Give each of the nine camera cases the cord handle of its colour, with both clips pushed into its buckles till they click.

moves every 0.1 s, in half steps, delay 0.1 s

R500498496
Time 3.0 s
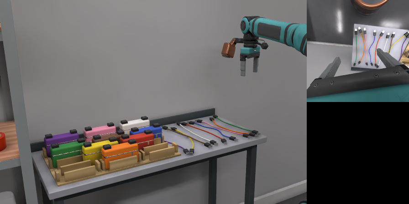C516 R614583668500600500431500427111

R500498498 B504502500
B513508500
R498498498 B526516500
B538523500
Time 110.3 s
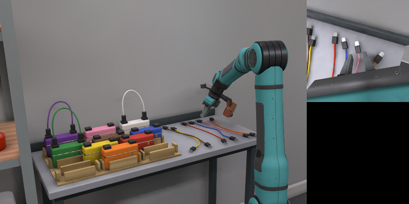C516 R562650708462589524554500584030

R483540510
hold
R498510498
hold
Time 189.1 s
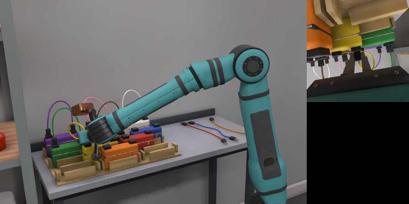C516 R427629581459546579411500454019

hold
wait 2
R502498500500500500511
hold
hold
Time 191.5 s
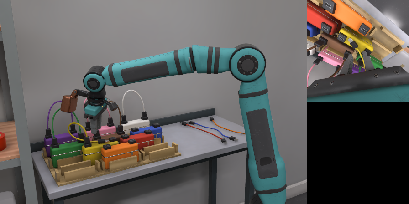C516 R437621584494599515478513403030

R510514517474468479500
R507508509485482487500
hold
hold
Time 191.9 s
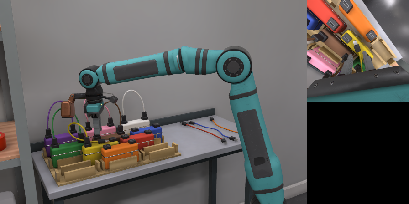C516 R439623587505600500497500400030

hold
hold
R506504499501498490497
R508512499500494476500
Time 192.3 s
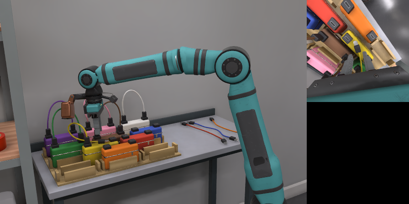C516 R439624587506600499497500400029

R512524499500490460500
R512534499501488448500
R512538499500490446500
R510538499501492452500
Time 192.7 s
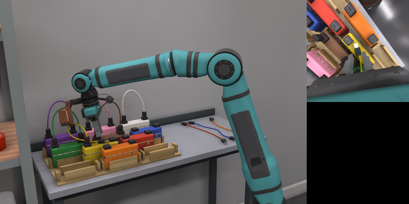C516 R440628587526597501502500400027

R506530499502496464500
R504522500502498476500
R504512500
hold
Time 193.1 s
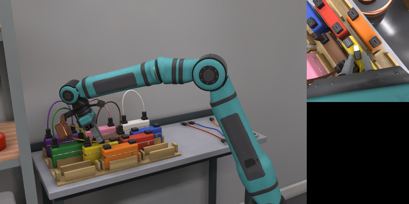C516 R441633587544590502505500400027

hold
hold
hold
R502498500500500500473
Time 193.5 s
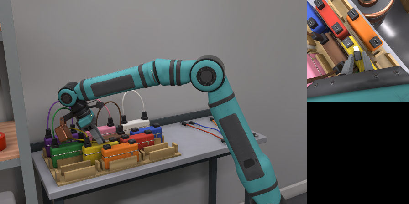C516 R441633586546589502505500400027

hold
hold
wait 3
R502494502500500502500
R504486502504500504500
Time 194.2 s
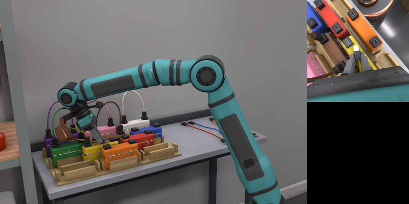C516 R441633586546589502505500400019

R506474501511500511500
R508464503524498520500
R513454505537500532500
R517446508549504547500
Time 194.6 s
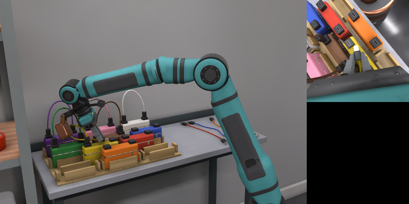C516 R441629587538592511504510401020

R521444510559512562500
R525448511564522576500
R526456513563532588500
R526466513556542597500
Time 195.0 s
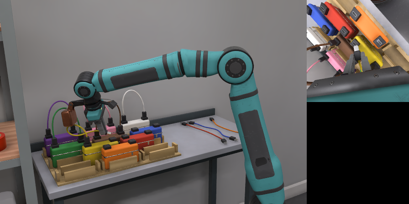C516 R445622589508592540485540410019

R525476511547548602500
R523484510536552601500
R523492510528552598500
R521498508522548594500
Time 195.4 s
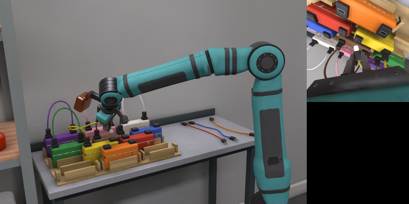C516 R448619591477575562440539430019

R521504508519544591500
R519510506516538581500
R517512504513530567500
R513514505509522549500
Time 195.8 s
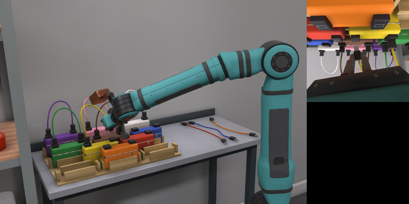C516 R451621592462554575415512449019

R510512503505512534500
R506508501504506520500
hold
hold
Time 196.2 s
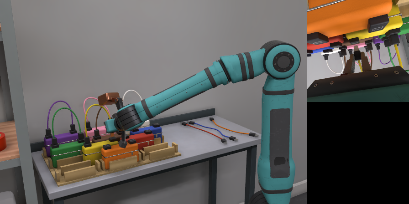C516 R452622593459546579411500454019

hold
hold
hold
hold
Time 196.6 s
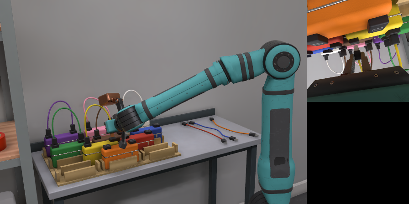C516 R452623593459546579411500454019

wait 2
R504502500500502500500
R504508502
R504514502
R502518502
R502520500
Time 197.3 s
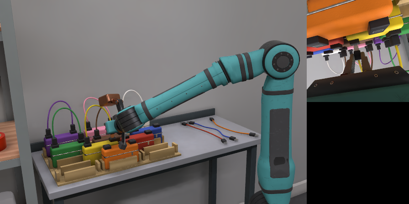C516 R452624593460546579411500455019

R502522500
R504526500
R504530500
R502528500
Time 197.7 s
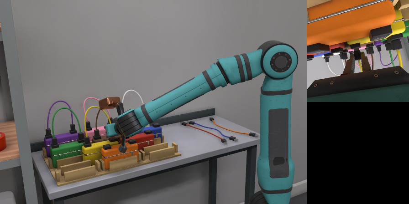C516 R452627593459545579411500454019

hold
R502510502
R502502502
hold
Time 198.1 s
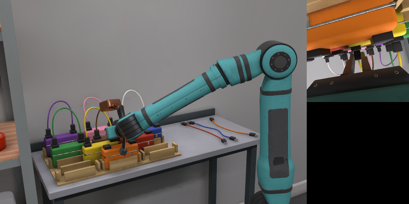C516 R452628593459544580411500454019

R502500502
hold
hold
hold
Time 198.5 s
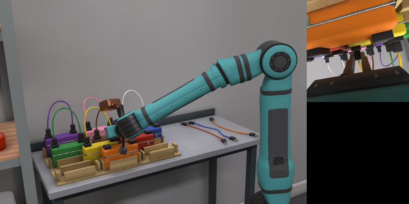C516 R452628593459545579411500454019

hold
R502496500500500500500
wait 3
R504498500500500500511
hold
hold
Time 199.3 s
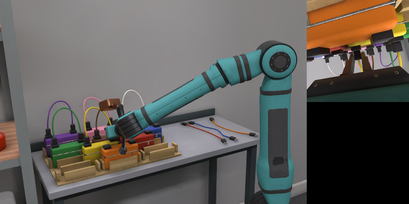C516 R452628593459545580411500455030

R506494495
R507490489498500498500
R516478480496500496500
R528464477491500495500
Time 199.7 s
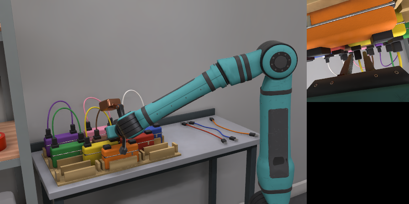C516 R452628592460546579411500455030

R548454479487500491500
R569448487480500486500
R595452502472498479500
R615456522465498473500
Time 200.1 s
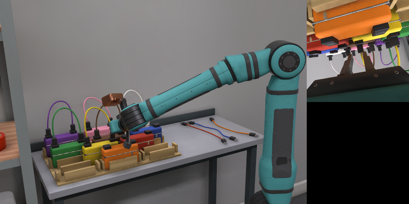C516 R459621589462553576411502455030

R635470544459498470500
R649482561454498466500
R660494570452496465500
R665498576450496465500
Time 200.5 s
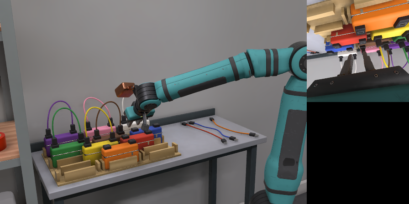C516 R480617596472574562412507453030

R662502574450496465500
R660506574452496467500
R656512573455496468500
R654516573455496470500
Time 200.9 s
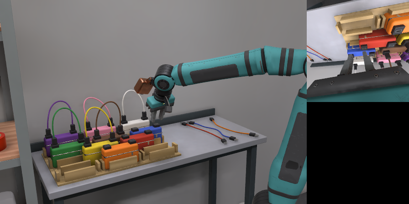C516 R505618608487591539415509448030

R652520571455496470500
R652526573455496472500
R654530573457494472500
R659532576455494472500
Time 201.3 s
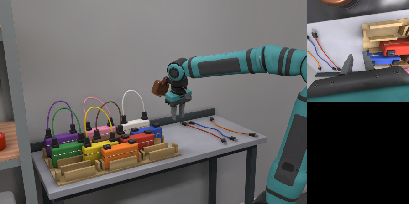C516 R528621620500599515418509444030

R661534576455494470500
R659536576455494472500
R654542573457494472500
R648548567461496476500
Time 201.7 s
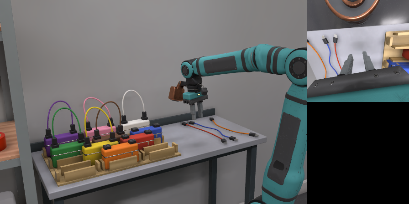C516 R552627632513599492421505439030

R637554562466496477500
R626560557470496479500
R610564551474496483500
R593562543478498484500
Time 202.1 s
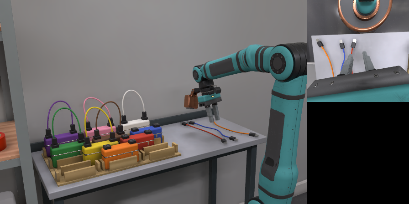C516 R573635642523594474423502437030

R576556534483498488500
R559544526487498491500
R540530518491498493500
R523516510
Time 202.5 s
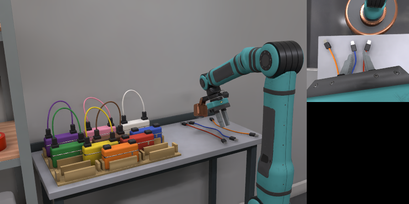C516 R584644647528589465423499436030

R510506503
hold
hold
hold
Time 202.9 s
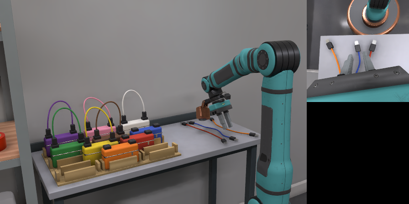C516 R586645648530588464424500436030

hold
hold
R498498496
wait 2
R500498496
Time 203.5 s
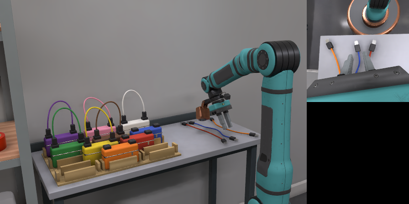C516 R586645648530588464424500436030

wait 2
R509512487
R518528478502498502500
R525546469
R527556467502498504500
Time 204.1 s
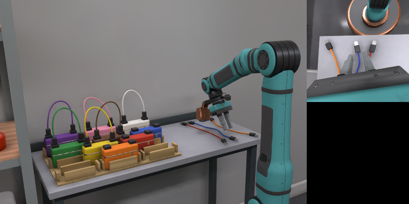C516 R587648646530588464424500435030

R521552474
R512542483
hold
R502512496502500500500
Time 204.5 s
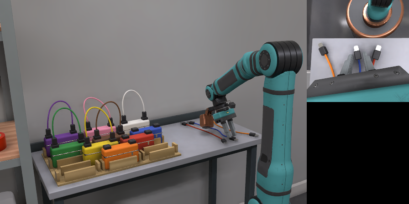C516 R590656643529589465424499435030

hold
hold
hold
R500496498500500500470
